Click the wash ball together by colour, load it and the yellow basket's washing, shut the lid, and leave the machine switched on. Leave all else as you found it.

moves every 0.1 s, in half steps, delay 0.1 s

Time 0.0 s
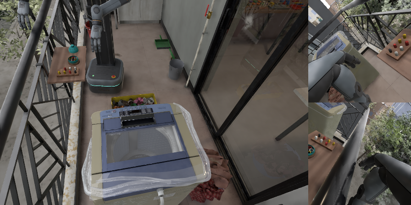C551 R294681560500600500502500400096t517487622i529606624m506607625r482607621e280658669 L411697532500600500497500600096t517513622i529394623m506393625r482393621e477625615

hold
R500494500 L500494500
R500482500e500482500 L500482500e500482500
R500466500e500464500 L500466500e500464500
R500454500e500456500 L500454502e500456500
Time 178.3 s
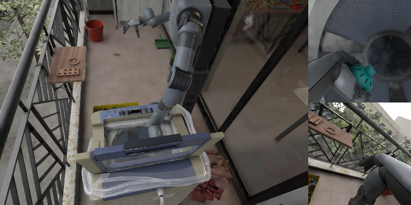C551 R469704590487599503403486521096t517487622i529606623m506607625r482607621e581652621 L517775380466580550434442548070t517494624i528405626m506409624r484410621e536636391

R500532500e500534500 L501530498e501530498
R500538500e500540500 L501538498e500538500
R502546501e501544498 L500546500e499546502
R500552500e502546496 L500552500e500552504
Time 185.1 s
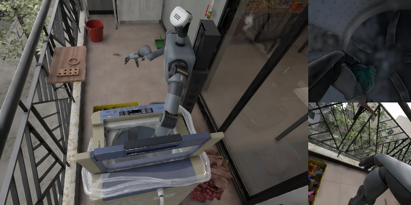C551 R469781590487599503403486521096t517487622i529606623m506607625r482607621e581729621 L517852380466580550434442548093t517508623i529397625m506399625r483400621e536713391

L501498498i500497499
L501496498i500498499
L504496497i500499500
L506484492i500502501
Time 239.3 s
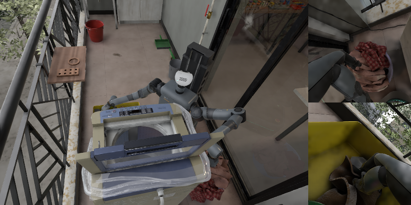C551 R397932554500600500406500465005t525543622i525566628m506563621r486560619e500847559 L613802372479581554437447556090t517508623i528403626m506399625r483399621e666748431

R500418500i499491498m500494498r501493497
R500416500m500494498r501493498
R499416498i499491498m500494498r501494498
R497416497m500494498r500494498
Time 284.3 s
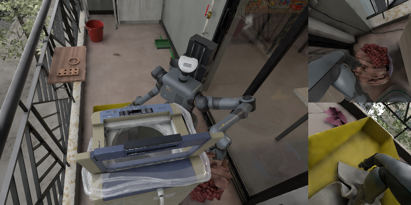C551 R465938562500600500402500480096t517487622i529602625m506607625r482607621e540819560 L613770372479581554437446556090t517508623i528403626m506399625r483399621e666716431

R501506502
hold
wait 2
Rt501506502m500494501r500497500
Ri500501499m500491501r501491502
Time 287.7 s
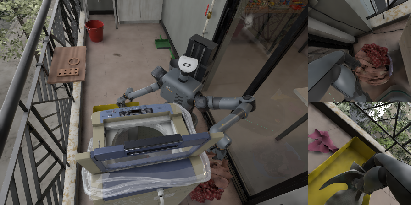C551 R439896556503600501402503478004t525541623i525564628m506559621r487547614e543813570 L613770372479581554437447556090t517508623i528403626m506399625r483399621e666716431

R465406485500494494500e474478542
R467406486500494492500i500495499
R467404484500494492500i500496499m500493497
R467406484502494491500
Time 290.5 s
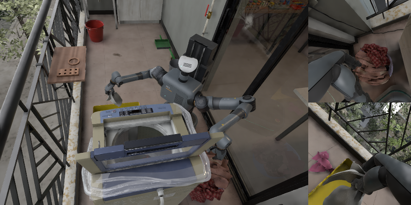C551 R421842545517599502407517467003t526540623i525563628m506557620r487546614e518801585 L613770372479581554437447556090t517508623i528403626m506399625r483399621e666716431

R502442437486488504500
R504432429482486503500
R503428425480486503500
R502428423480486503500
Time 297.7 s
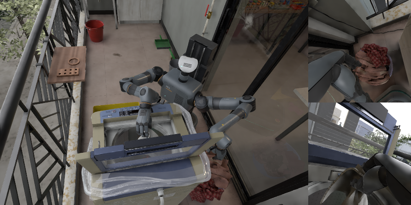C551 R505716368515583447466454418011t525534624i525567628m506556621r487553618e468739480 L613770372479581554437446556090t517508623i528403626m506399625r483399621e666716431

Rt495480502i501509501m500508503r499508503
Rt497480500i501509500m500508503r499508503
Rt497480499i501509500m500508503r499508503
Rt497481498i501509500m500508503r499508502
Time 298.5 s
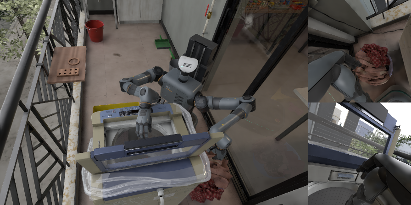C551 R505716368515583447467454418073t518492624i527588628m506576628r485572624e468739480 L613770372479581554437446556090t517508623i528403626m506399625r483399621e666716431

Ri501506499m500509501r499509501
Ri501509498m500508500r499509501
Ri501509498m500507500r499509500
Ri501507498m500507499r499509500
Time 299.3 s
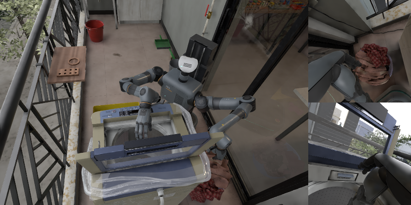C551 R504716371514584447466454418093t517487622i528599626m506594628r483594625e467739481 L613770372479581554437446556090t517508623i528403626m506399625r483399621e666716431

R455484570498508501500m500507499r499508498e463504553
R446482583498508501500i500505499m500507499r499506498e458500569
R441484588501510502500i500505498m500506498r499505498e461502572
R439486589502512501500m500506498r499506498
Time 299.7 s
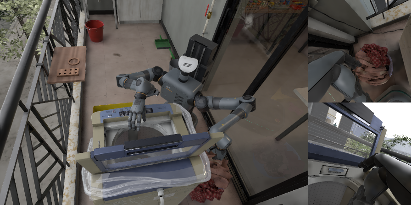C551 R494713385510583445462452421096t517487622i529603625m506602627r482602623e460740491 L613770372479581554437446556090t517508623i528403626m506399625r483399621e666716431

R441490588504512501500
R441494588508514500500i500498501m500503499
R438498587510516497500
R436502585512518497500i500498501
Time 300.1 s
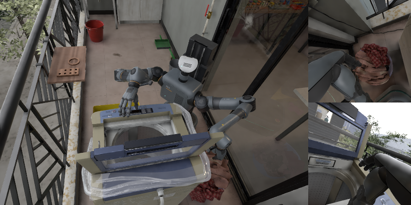C551 R479711407504585447453455424096t517487622i529604624m506607625r482607621e453741511 L613770372479581554437446556090t517508623i528403626m506399625r483399621e666716431

R435510584515520496500i500502499
R435516582518520497500e495490574
R435528575518518497500e497498575
R434540569517516495500
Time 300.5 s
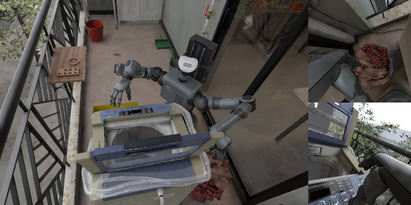C551 R465715425499590457441465427096t517487622i529602625m506607624r482607621e451741527 L613770372479581554437446556090t517508623i528403626m506399625r483399621e666716431

R436560556517514495500
R442572545518510497500
R447582533516506498500
R450590524515506496500
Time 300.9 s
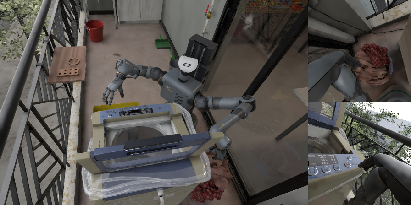C551 R453728435499595467435474428096t517487622i529602625m506607624r482607621e452744537 L613770372479581554437446556090t517508623i528403626m506399625r483399621e666716431

R453594519515504496500
R455596518514502498500
R455596518514502498500
R457596518514504496500
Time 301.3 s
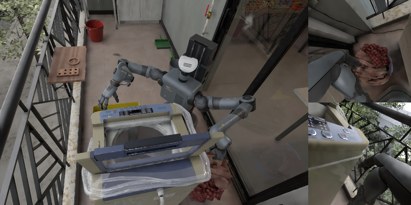C551 R442752440501598479432485428096t517487622i529602625m506607624r482607621e455751549 L613770372479581554437446556090t517508623i528403626m506399625r483399621e666716431

R457596518514504496500
R460596521512504499500e512514530
R461596525510504499500e512510528
R464596526510502499500e511510526
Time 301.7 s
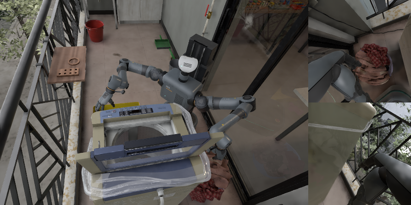C551 R433773445502599488430493429096t517487622i529602625m506607624r482607621e457755555 L613770372479581554437446556090t517508623i528403626m506399625r483399621e666715431

R466596528510502497500
R468596529508504498500
R471596531506504500500
R472596534504502501500
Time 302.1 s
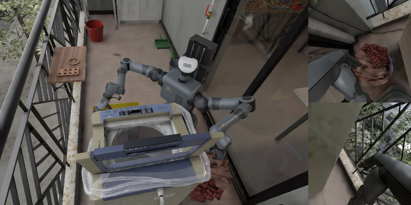C551 R426794452503600494429498430096t517487622i529602625m506607624r482607621e460758561 L613770372479581554437446556090t517508623i528403626m506399625r483399621e666717431

R474598536504502501500
R477598537504504501500
R480598541502504501500
R482596542501504502500
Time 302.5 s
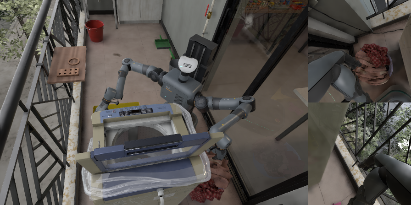C551 R420816460502600497427500431096t517487622i529602625m506607624r482607621e463763566 L613770372479581554437446556090t517508623i528403626m506399625r483399621e666717431

R485596543
R485596543501502502500
R485596543501504502500
R485596543501504502500
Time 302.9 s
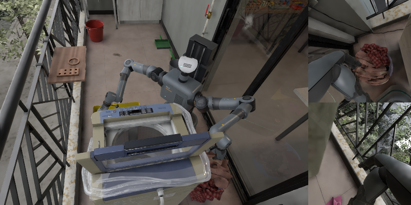C551 R417835469501600498426499433096t517487622i529602625m506607624r482607621e466768569 L613770372479581554437446556090t517508623i528403626m506399625r483399621e666717431

R485598545499502502500
R485598545499502502500
R485596543501504504500e523546500
R486592541501504504500
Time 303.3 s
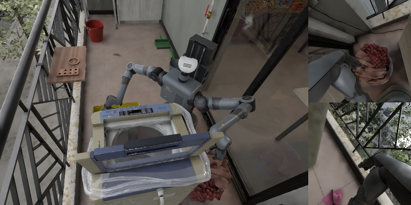C551 R414856478500600497425498434096t517487622i529602625m506607624r482607621e471778572 L613770372479581554437446556090t517508623i528403626m506399625r483399621e666717431

R489576536
R493558527
R495528514
R499508504
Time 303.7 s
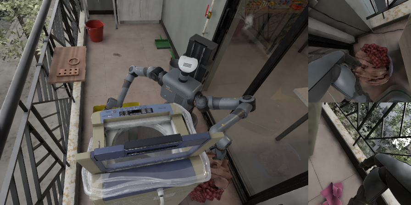C551 R412872486499600497424497435096t517487622i529602625m506607624r482607621e476786571 L613770372479581554437446556090t517508623i528403626m506399625r483399621e666716431

R500500500500502500500
hold
hold
R498506501e500508500 L500508500e500508500
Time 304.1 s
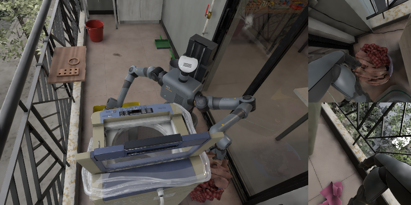C551 R412872486499600497423497436096t517487622i529602625m506607624r482607621e476787571 L613770372479581554437446556090t517508623i528403626m506399625r483399621e666716431

R500520500e500520500 L500520500e500520500
R500534500e500534500 L500534500e500534500
R500544500e502544499 L500546500e500540500
R500550500e501548498 L500552500e500540500
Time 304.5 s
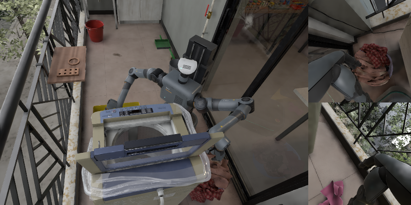C551 R412879486499600498423497436096t517487622i529602625m506607624r482607621e476794571 L613777372479581554437446556090t517508623i528403626m506399625r483399621e666722431

R500548500e501546498 L500548500e500540500
R500542500e500542500 L500542500e500540500
R500540500e500540500 L500540500e500542500
R500538500e500540500 L500538500e500540500
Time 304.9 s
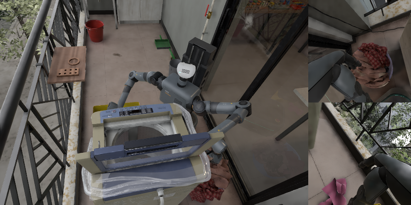C551 R412888486499600497423497436096t517487622i529602625m506607624r482607621e476801570 L613786372479581554437446556090t517508623i528403626m506399625r483399621e666729431

R500538500e500540500 L500538500e500540500
R500540500e500540500 L500540500e500540500
R500538500e500538500 L500538500e500540500
R500536500e500538500 L500536500e500538500
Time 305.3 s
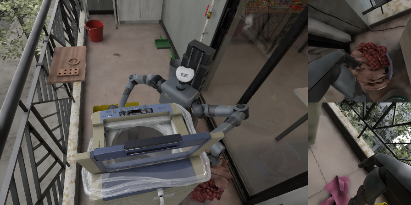C551 R411898486499600497423497436096t517487622i529602625m506607624r482607621e476812570 L613796372479581554437446556090t517508623i528403626m506399625r483399621e666740431

R500534500e499534502 L500532500e500538500
R500524500e497528505 L500524500e500538500
R500510500e497514503
hold
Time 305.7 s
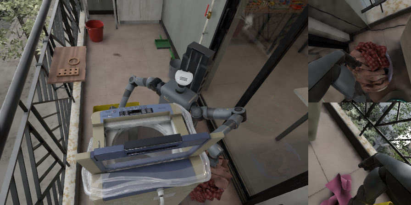C551 R412903486499600497423497436096t517487622i529602625m506607624r482607621e476818571 L613801372479581554437446556090t517508623i528403626m506399625r483399621e666747431

hold
hold
hold
R498528507500502500500
R496558516502504499500
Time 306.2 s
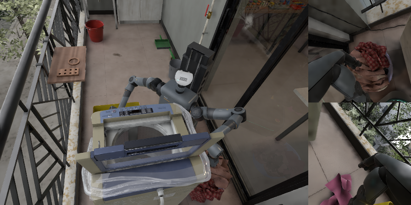C551 R411903486498600497423497436096t517487622i529602625m506607624r482607621e476819570 L613801372479581554437446556090t517508623i528403626m506399625r483399621e666747431

R497584519504504499500
R496596518504506499500
R497596511
R499586504
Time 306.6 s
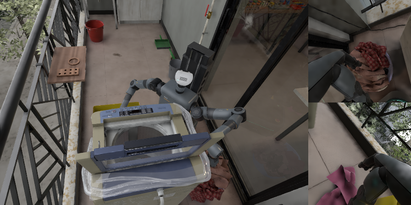C551 R411919490500600500421499439096t517487622i529602625m506607624r482607621e479828565 L613801372479581554437446556090t517508623i528403626m506399625r483399621e666747431

R498566501
R500548500
R501538502
R500534500
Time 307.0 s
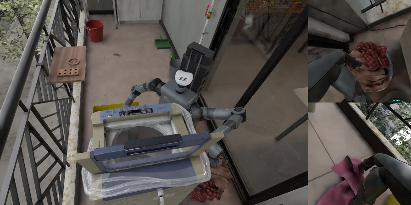C551 R411936490500600500421500439096t517487622i529602625m506607624r482607621e483838555 L613801372479581554437446556090t517508623i528403626m506399625r483399621e666747431

R500520500
R500506500
hold
hold
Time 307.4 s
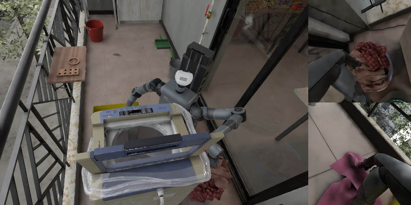C551 R411939490499600500421500439096t517487622i529602625m506607624r482607621e484839553 L613801372479581554437446556090t517508623i528403626m506399625r483399621e666747431

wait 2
Rt501507502m500494501r500497500
Rt502513503i500502499m500491501r501491502
Rt503520504i499492502m500491501
Rt503520503i499491502m500492501r501491502
Rt502520501i499491502m500491500r501491501
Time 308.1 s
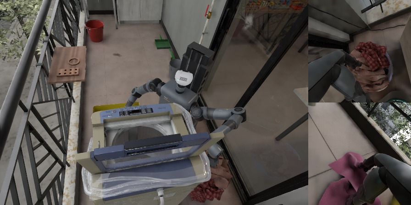C551 R411939490499600500421500439074t520505626i528593627m506598626r483598623e484839553 L613801372479581554437446556090t517508623i528403626m506399625r483399621e666747431

Rt502520500i499491501m500491500r501491501
Rt502519499i499491501m500491500r501491501
Rt502518499i499491501m500491500r501491500
Rt502517497i499491500m500491499r501491500
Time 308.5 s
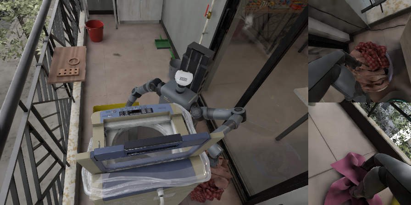C551 R411939490499600500421500439041t522526625i526580629m506587626r484587624e484839553 L613801372479581554437446556090t517508623i528403626m506399625r483399621e666747431

Rt502517497i499491500m500491499r501491500
Rt502515497i499491500m500491499r501491499
Rt502512496i499491499m500492498r501491499
Ri499491499m500492498r501491499
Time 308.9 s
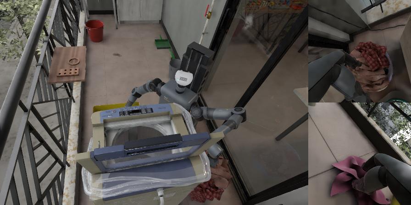C551 R411939490499600500421500439015t524542623i526572629m506577624r485576623e484839553 L613801372479581554437446556090t517508623i528403626m506399625r483399621e666747431

Ri499492499m500492498r501492498
R500502500t501505498i499491499m500492498r501492498
Ri499492499m500492498r501492498
Ri499494499m500493498r501492498
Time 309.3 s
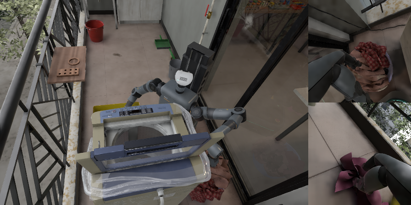C551 R410939490499600500421499439005t525545621i525565628m506569622r486567621e484839553 L613801372479581554437446556090t517508623i528403626m506399625r483399621e666747431

Ri500497499m500493498r501492497
Rm500493498r501492497
Ri500496499m500494498r501492497
Ri499493498m500494498r501493497
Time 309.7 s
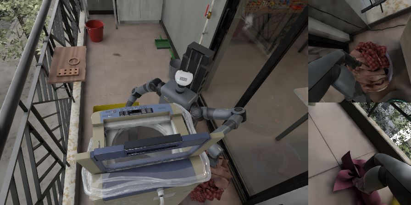C551 R410939490499600500421500439002t526545621i525565628m506562621r487556618e484839553 L613801372479581554437446556090t517508623i528403626m506399625r483399621e666747431

Rm500494498r501494498
Rm500494498r500494498
Ri499493498m500494498r500494498
Rm500494498
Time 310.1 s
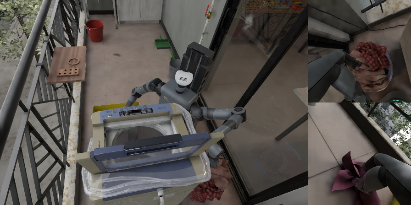C551 R410939490499600500421500439000t526544622i525562627m506559620r487548615e484839553 L613801372479581554437446556090t517508623i528403626m506399625r483399621e666747431

R502488499i499493498m500494498
R502462499i499493498m500494498
R500436500i499493498m500494497
R501420502i499493498m500494497e479450551
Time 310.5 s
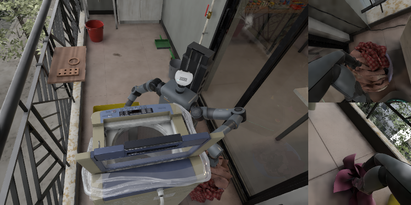C551 R411932490499600500421499439000t526543622i525561627m506555619r487546614e483836559 L613801372479581554437446556090t517508623i528403626m506399625r483399621e666747431

R500412500m500494497
R500412500i499493498m500494497
R502412501504498499500m500494497
R502410501506496500500m500494497
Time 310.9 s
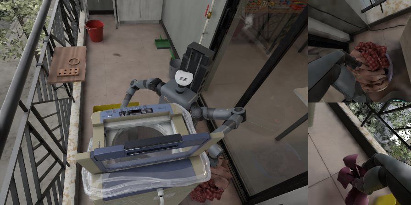C551 R411912490499600501421500439000t526542622i525561626m506553618r487546614e478823569 L613801372479581554437447556090t517508623i528403626m506399625r483399621e666747431

R499406502509494502500m500494497
R499402504513490503500m500494497
R501396504515488502500m500494497
R502394506518488504500e469394508
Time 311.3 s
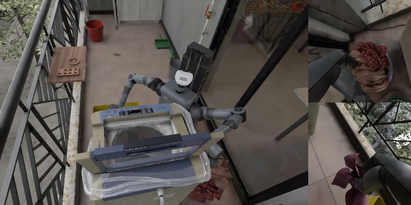C551 R411893491497600508424503435000t527542622i525561626m506551618r487546614e474810573 L613801372479581554437447556090t517508623i528403626m506399625r483399621e666747431

R502392506519486503500m500494496
R499392504519486503500m500494496
R499394504518488504500
R499392504518488504500
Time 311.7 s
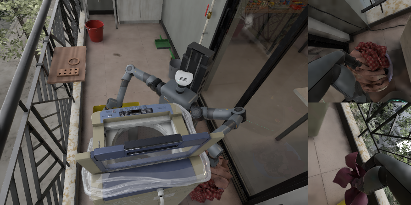C551 R411870492492597521431510428000t527541622i525561626m506550617r487546614e469787574 L613801372479581554437447556090t517508623i528403626m506399625r483399621e666747431

R500392506519486503500m500494497
R502392506520486505500
R501402504518488504500
R499420504513492503500m500494496
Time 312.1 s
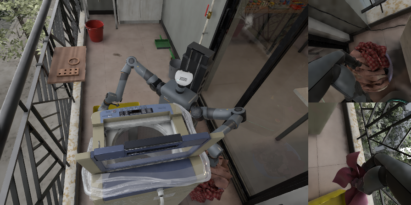C551 R411844494485593535439519423000t527541623i525560626m506550617r487546614e472752566 L613801372479581554437447556090t517508623i528403626m506399625r483399621e666747431

R499450504509494502500
R499478502
hold
hold
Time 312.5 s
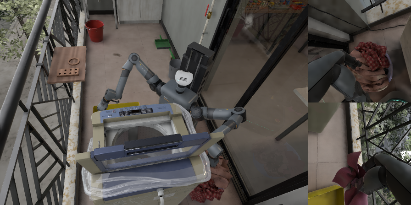C551 R411837494484591538441522422000t527541623i525560626m506549617r487546614e475745563 L613801372479581554437447556090t517508623i528403626m506399625r483399621e666747431

hold
hold
hold
hold
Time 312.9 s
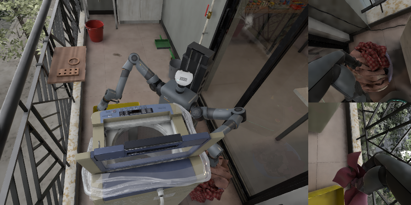C551 R411838494484591538441522422000t527541623i525560626m506549617r487546614e475745563 L613801372479581554437446556090t517508623i528403626m506399625r483399621e666747431

hold
hold
hold
R510486483491504496500
R520470466481506493500
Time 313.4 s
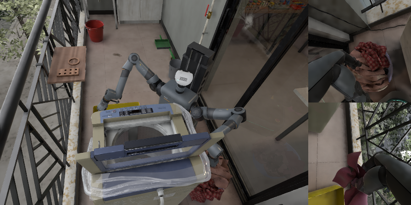C551 R412837493485592535440520423000t527541623i525560626m506549617r487546614e475745563 L613801372479581554437447556090t517508623i528403626m506399625r483399621e666747431

R526458452475508490500
R530454442470510487500
R533450439469512485500
R533448439467512484500
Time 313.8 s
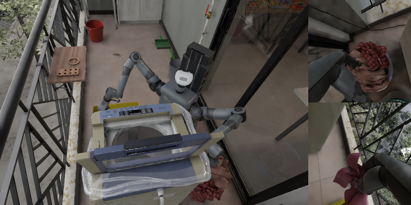C551 R419827480496599516436509424000t527541623i525560626m506549617r487546614e478743565 L613801372479581554437447556090t517508623i528403626m506399625r483399621e666747431

R534446441467510486500
R532442442467508486500
R533434444465506486500
R533426446466502488500
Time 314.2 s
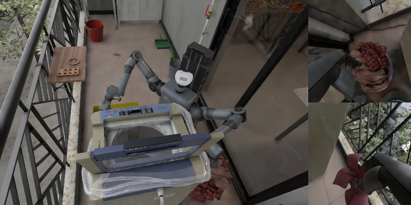C551 R426814467507599490431497427000t527541623i525560626m506549617r487546614e480742567 L613801372479581554437447556090t517508623i528403626m506399625r483399621e666747431

R528416451466498490500
R524412458467496492500
R522406465467492494500
R519402472470488498500
